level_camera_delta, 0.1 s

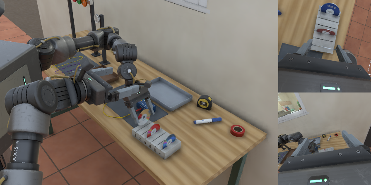R -50 418 691, 74 16 65, 65 5 -76, 110. L 24 763 957, 36 85 -39, -73 0 -68, 79. Camera 864, 0 56 83, 100 0 0

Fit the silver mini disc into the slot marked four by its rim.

R500500500 L506464493500500500496
